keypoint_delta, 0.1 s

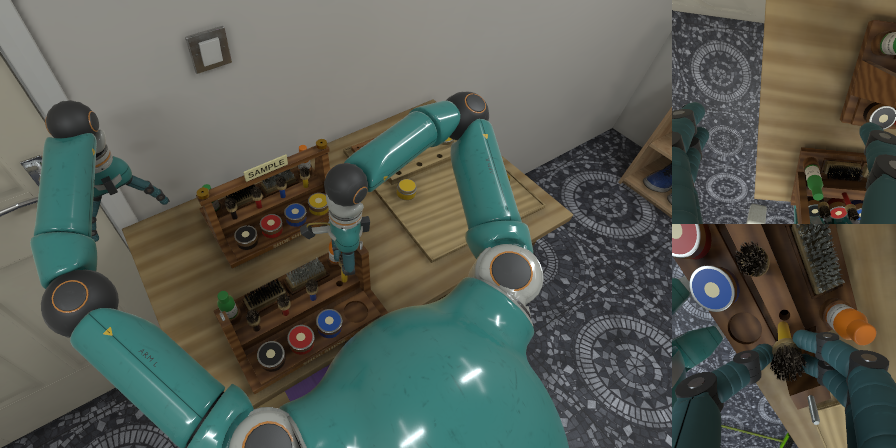R 11 780 510, 0 100 1, -18 -1 98, 16, tips 0 -17 145, 12 16 147, -12 18 147. L -428 700 571, 1 100 0, 82 0 58, 126, tips 0 75 145, 12 -74 147, -12 -74 147. Base. Camera 924, -1 79 61, 100 1 0

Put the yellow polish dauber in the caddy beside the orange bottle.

R500500500498500515503500486t500510496i500492497m500491497 L500500500
